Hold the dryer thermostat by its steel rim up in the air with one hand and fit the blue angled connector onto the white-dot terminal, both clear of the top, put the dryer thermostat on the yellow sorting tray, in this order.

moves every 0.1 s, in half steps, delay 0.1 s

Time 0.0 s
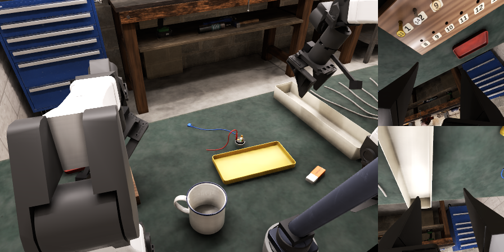C537 R586612436471593523422492438075 L445613373482586548411464529075

hold
R484500500500506498500 L516494504502508496500
R456502503498514496500 L540486509504518490497
R420506501496526492500 L574478517504534480500
R384508500492538490493 L608476526503546470489
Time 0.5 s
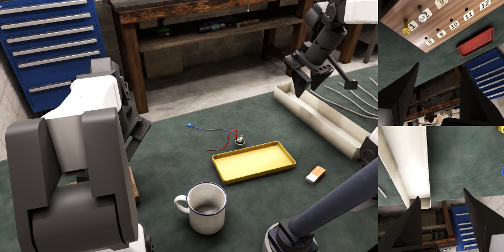C537 R580612436475594524418492444075 L451612374491586550412469537072

R362510498492548488500 L631478532505554462500
R352510499494552486478 L641480534505558460500
R350510497500552488500 L645484531505560458500
R348512495504550490481 L648484527503560458500
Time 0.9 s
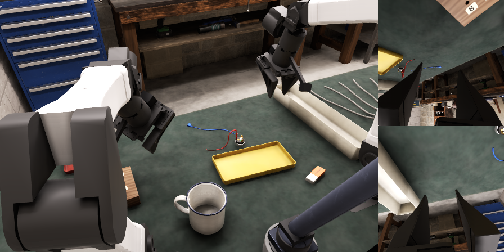C537 R559613436487596525406496467049 L471609379522583551422484560062

R346512493510550492500 L630488522503554462500
R344514493514550496492 L602490516501542470497
R344518495520548500500 L564492511502526482500
R346524497524546504500 L534494507502514490500
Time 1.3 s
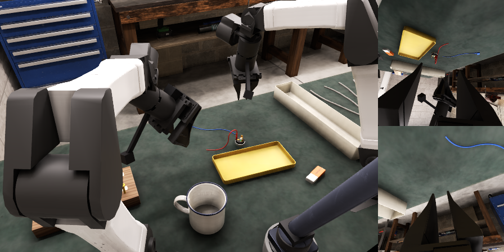C537 R533615436499594533400501496022 L492608382553575540441498581059

R350530497526544510500
R356536497528542514500
R368542496528538514500
R382548498524532512500
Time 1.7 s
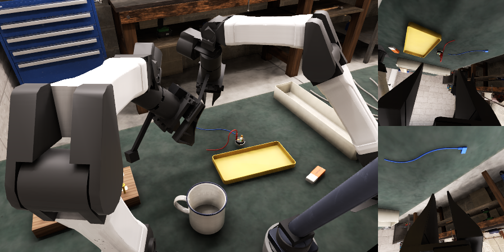C537 R505620436505587549403491524022 L494607382556573539443500582059

R416546497518522508500
R452538497510512506500
R482524496
hold
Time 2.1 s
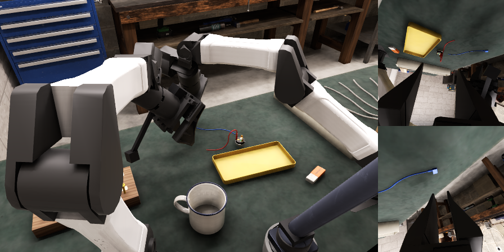C537 R495626436506583555407485533022 L494607382556573539443500582059

hold
hold
R506532506500506496500
R510552512498508494497
R510566510498510492500
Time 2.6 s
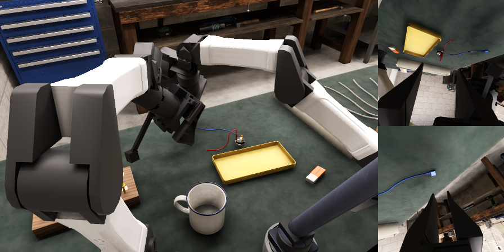C537 R494627437506583555407484534022 L494607382556573539443500582059

R510564512498512494500
R508552512498510496500
R506538510498508498500
hold
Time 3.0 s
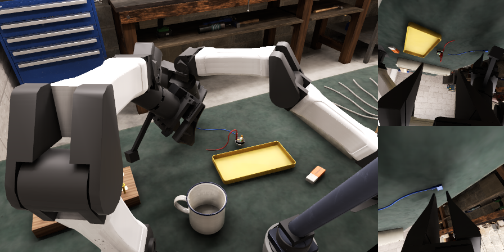C537 R495637438512584553409488539019 L494607382556573539443500582059

hold
hold
R498508494500502498496
R494508488500500498500
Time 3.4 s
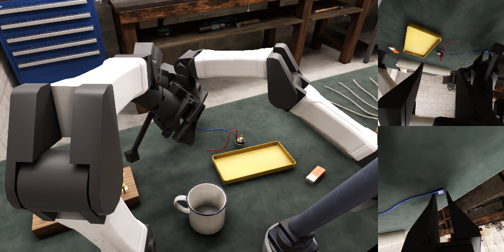C537 R496638438513584553409488540019 L494607382556573539443500582059

R494506492
R494508492
R494506494
R494504494500500502485
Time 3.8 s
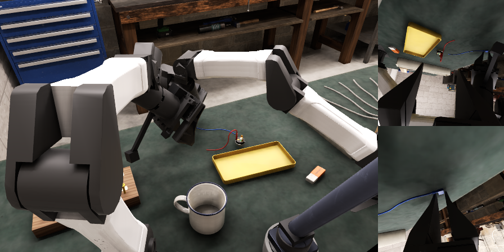C537 R495638437514584553409489540015 L494607382556573539443500582059

hold
hold
hold
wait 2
R502492498498494498500
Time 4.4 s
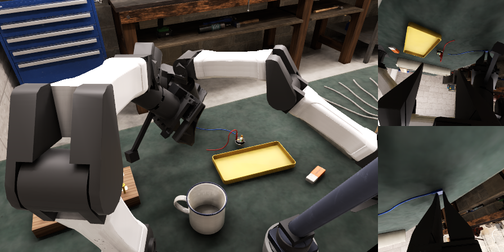C537 R495638438513583553409488540008 L494607382556573539443500582059

R512478504498488494500
R522474504496476490500
R532474505496468486500
R540484507496462484500
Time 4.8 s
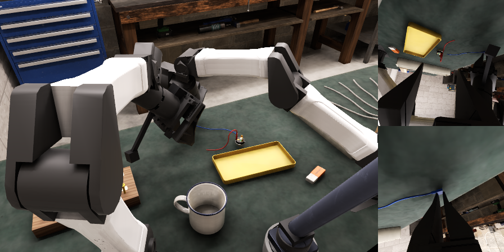C537 R497636438512584553406493532008 L494607382556573539443500582059

R540496509496462484500
R534508507498468486500
R524516506498478490500
R514520500498486494500
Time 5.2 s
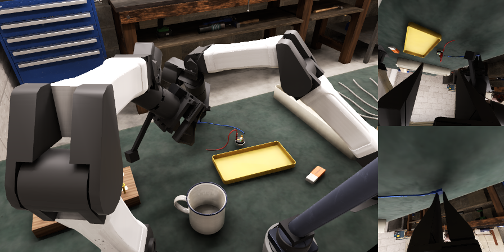C537 R503636439509584554401503512008 L494607382556573539443500582059

R508520500498494496510
R504512500498498498509
hold
hold
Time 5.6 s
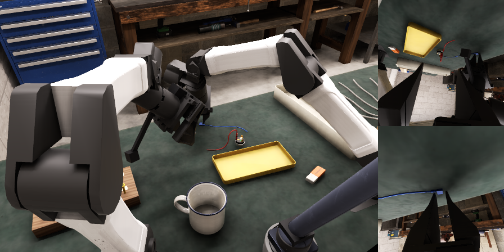C537 R504638439508584553400504508017 L494607382556573539443500582059

hold
hold
R502508496500516502500
R500508492500532506500
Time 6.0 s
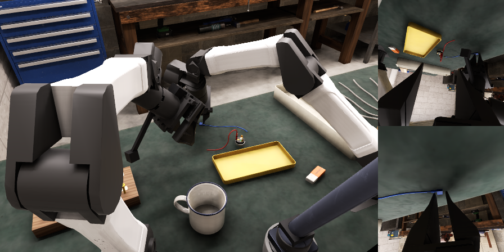C537 R504638439508584554400504509017 L494607382556573539443500582059

R502510496502532506500
R500512498502518504483
R498514496500506500500
hold
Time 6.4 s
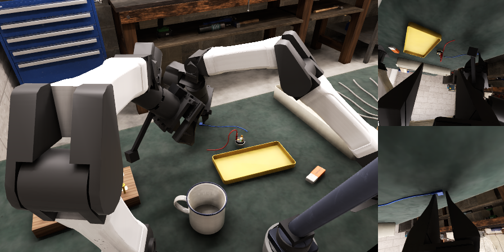C537 R504639438513584553403500523009 L494607382556573539443500582059

R500514496
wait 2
R510492494496502500500
R518468492492502502500
R526436484486500502500
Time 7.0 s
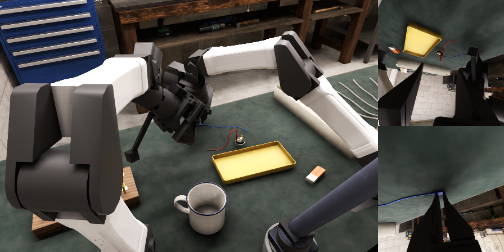C537 R505638439514584552403501524008 L494607382556573539443500582059

R534408481484500506500
R542390483480502508500
R544380483478502514500
R538380489476504520500
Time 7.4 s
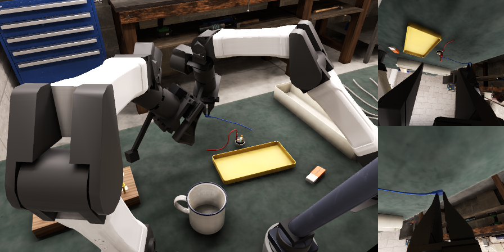C537 R512622435511591541403500525008 L494607382556573539443500582059

R536384491474504526500 L506498508
R546400487477502532500 L522500520500500500500
R562416477477502534500 L545504535
R572432473467502535500 L577510559
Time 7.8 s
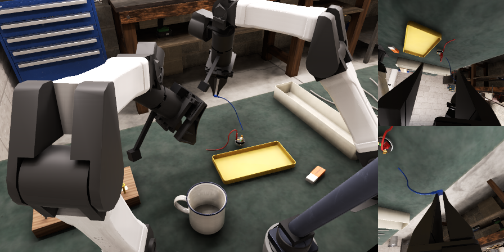C537 R518607433497596529404489527008 L496608384556573538443500583059

R570446473453502535500 L601516576502502500500
R566456479443504539500 L618522588504502500500
R566460481437506543500 L624528590504504500500
R568456481443510555500 L622538586504504500500
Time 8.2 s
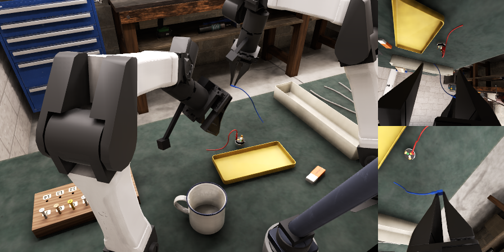C537 R531598429474597497410477536008 L515611398557573539444499583059

R568454481453512563500 L613550580504504498500
R560458481467512557500 L597564566
R544466487479508544500 L575574551
R526480494488506528500 L545570529
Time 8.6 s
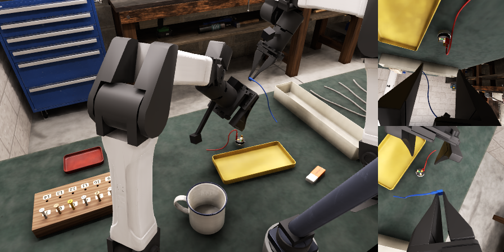C537 R540592427447582480422461548008 L531619409558571540446498584059

L520556510
L506534502500500500500
hold
hold
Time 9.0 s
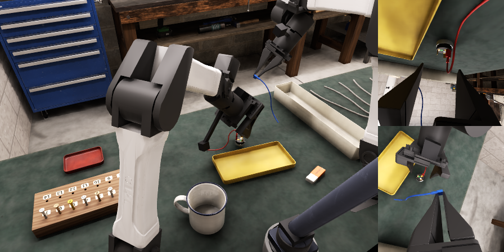C537 R542591426440577478426456551008 L534627412558571540446498584059

hold
L500518504496498500497
L500528510494496498490
L502544506492498498500
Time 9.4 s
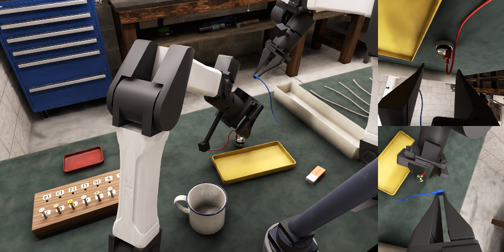C537 R542591426440577478426457551008 L534629412558572539445499583049

L500550504494498498497
L498542502496498500500
L498532502
L496520502
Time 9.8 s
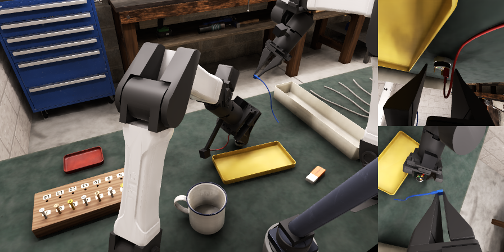C537 R542591426440577478426457551008 L534636413558573537445501583046

hold
hold
hold
L500506498500500498500
L502506498502500498497
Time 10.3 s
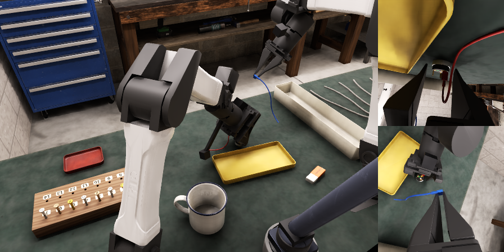C537 R542591426440577478426457551008 L534636413558572538445501583046

L500512496
L498516498500500500497
L500514500
L500512502500498500460
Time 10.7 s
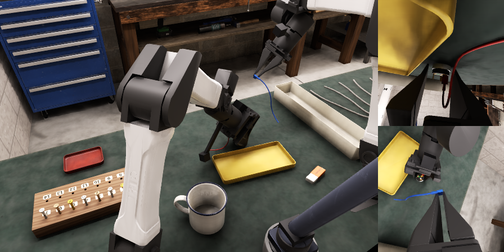C537 R542591426440577478426457551008 L535638412558572538445501583042

L498512500498498500460
L496512498498500500490
L500512496498500500490
L500514496498500500490
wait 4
L498486500502502502500
L496458500504506502500
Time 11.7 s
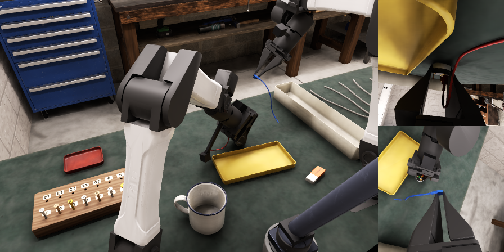C537 R542591426440577478426457551008 L535637413559571539444501583029

L490426488508512500500
R500496494500500502500 L494398474514520496500
R498496474488508498500 L495380464520528494500
R497498450474518494500 L493376456522532492500
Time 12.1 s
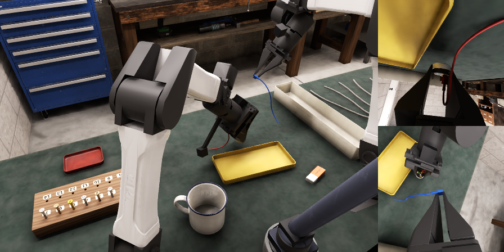C537 R542590425440576478426457551008 L533627410562570536451497587029

R497500420456530489500 L491378448522534492500
R494502398444536485500 L489384448522532492500
R488504396448534485500 L491406454518528494500
R482506406460526487500 L493430464512520496500
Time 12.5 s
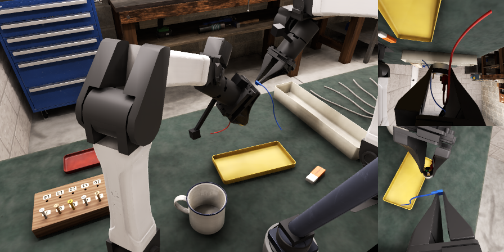C537 R541591412440574468434478572008 L532606402571562532469487594029

R479506434478516490500 L496456480508512498500
R481506460
R486504480
hold
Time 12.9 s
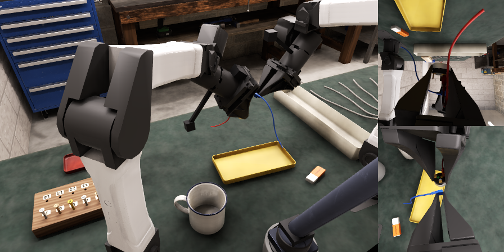C537 R538592402441572464441491580008 L531601398574561529475484596029

hold
L500486502
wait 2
R492502492498502504500
R484506488496502506500
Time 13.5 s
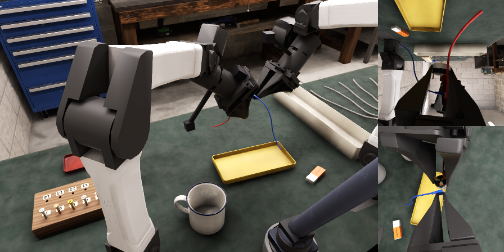C537 R537592401441572464441492580008 L531601398574561529475484596029

R480508486494502506500
R480508488496502506500
R482506488496502506500
R486506488
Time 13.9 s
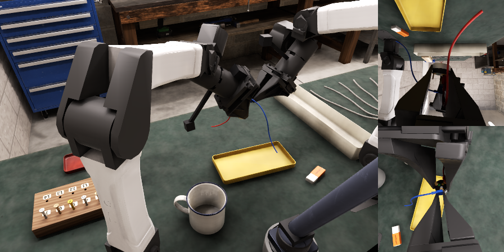C537 R535594400439570463442492581008 L531601398574561529475484596029

R488504490496500504500
R492502492498500504500
R494500494
hold
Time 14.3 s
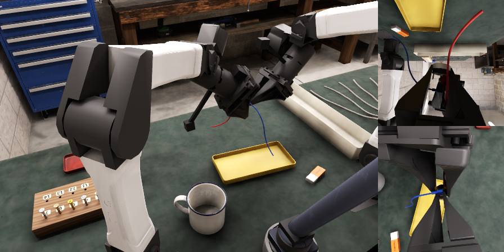C537 R533595398437568462443492582008 L531601398574561529475484596029

R498498496
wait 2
R498502498498500500500
R498508500
R500510502
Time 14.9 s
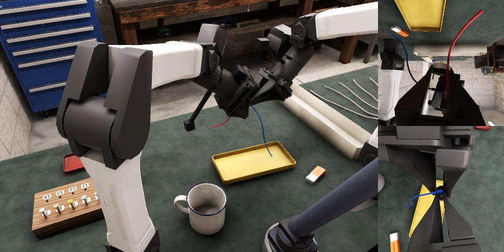C537 R532595398437568463443492582008 L531601398574561529475484596029

R502512502
R502510502500498502500
R502510502
R502510502500500500500
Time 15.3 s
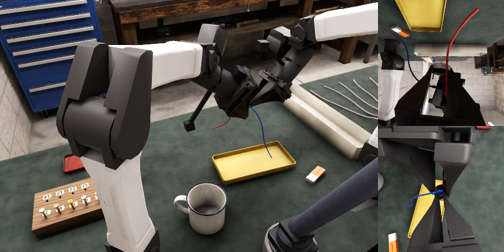C537 R532596399436567462443491581008 L531601398574561529475485596029

hold
hold
hold
hold
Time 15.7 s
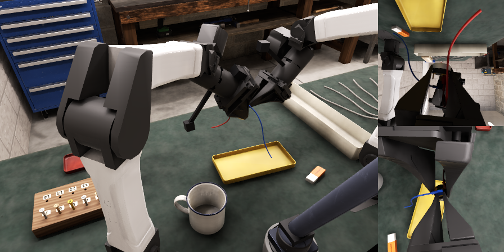C537 R532596399436567462443491581008 L531601398574561529475485596029

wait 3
R508526502498502490500 L510464508512504492500
R516546504498502482500 L518438514520506486500
R526570506499502470500 L526404520530510479500
R536596507501502458500 L536366525542514471500
R550620509503498446500 L549328529555522463500
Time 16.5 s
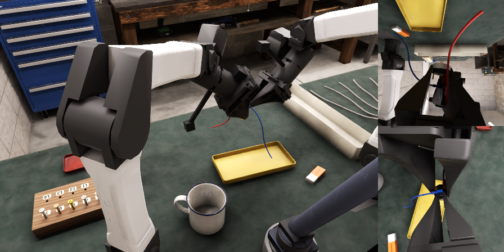C537 R533597399436567462443491581008 L532600398574560529476485596029

R564642511507494436500 L557288531565528455500
R578662511511494426500 L565254529573534447500
R590680512515498418500 L574222523579536441500
R598696520516510412500 L580194515587534432500
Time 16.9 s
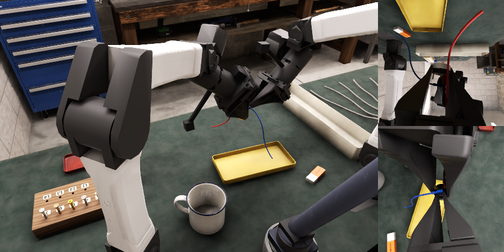C537 R533598399438568461440491580008 L531600398575560528477484596029

R606710524518518404500 L584172511595532426500
R610714526514518398500 L586158509605532428500
R616716524512512392500 L586146509615538430500
R622714518512496390500 L586138511621546430500
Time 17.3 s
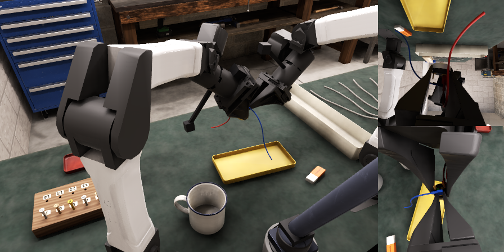C537 R533600399437568463444493583008 L532599397574560530474486595029

R628714514514484390500 L584136513621552428500
R628712514518484394500 L584136513615552426500
R626708518524490400500 L584134513609550422500
R620710520526504400500 L586130509609542420500
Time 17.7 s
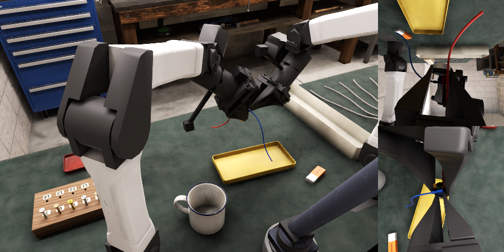C537 R533601398440568459440495580008 L532600397575561527478485596029

R618716524530514395500 L588130506611536418500
R618714526526514392500 L588130508617536420500
R614708526522508394500 L586138513619536424500
R594680524520500408500 L578190527603534434500
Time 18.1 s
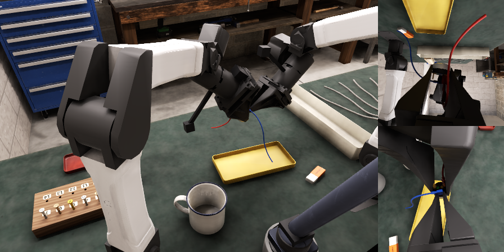C537 R533601398437567460444496583008 L532599396574561528475486596029

R572648521521496426500 L567256539581530447500
R550608519517498444500 L553320541561524457500
R530566517513502460500 L539384541541516469500
R516538516508504474500 L529432534528510480500
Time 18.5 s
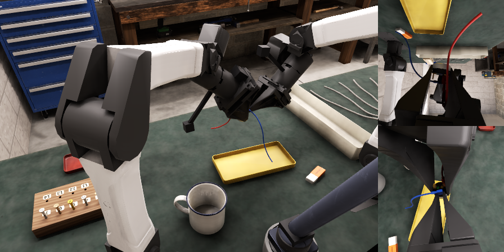C537 R532600397436566460442494581008 L531600396573562528475486596029

R506512512508504486500 L516472526514504490500
R498494506504502496500 L508498518506500496500
R496480508502502502500 L500518512498498502500
R494472504502502506500 L492530508494496504500
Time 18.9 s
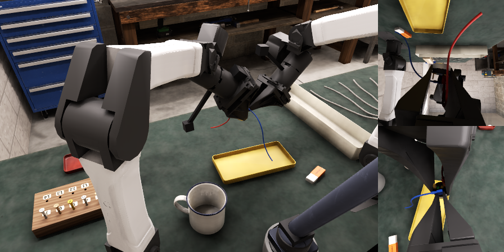C537 R532598398436565460442494581008 L531601396573562528475486596029

R492466500500500510500 L490540502492496506500
R492466502 L490542500490496506500
hold
hold
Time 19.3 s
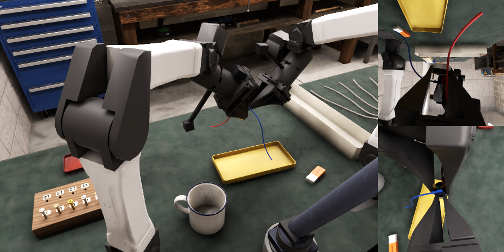C537 R532598398436566460442494581008 L531601397573562529475486596029

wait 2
R496484500500500504500 L496522504496498504500
R500498502502502498510 L504504508502500498500
R500500502502502498505 L504502512504500498500
R500500504502502498500 L502502512
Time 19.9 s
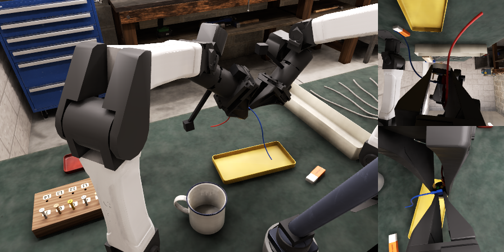C537 R532598398437567461443494582014 L531600398574561529475485596029

L502504508
hold
hold
hold
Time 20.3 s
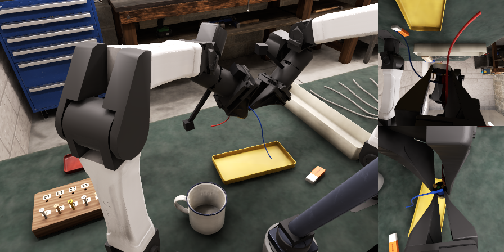C537 R532598399437567461443494582013 L531600398574561529475485596029

R506498508
R516496516
R532490527
R549484537502498502503 L506504504
